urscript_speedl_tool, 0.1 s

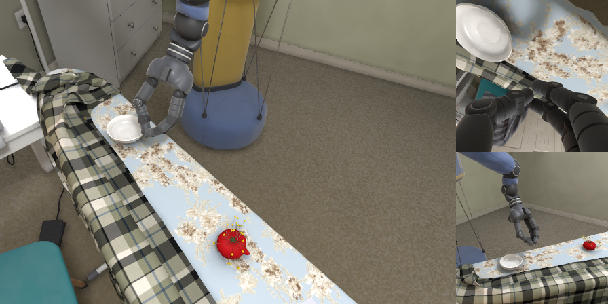R -107 521 511, -28 79 -55, 94 11 -33, 0, tips 0 -9 176, 15 8 178, -15 6 177. Camera 625, 12 74 66, 99 -16 0

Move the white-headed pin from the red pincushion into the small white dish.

speedl(in_tool([0.059, -0.168, 0.002, -0.22, 0.08, 0.27]), a=5)
rq_move(255)
set_thumb([0.000, 0.000, 0.000])
set_index([0.000, 0.000, 0.000])
set_middle([0.000, 0.000, 0.000])
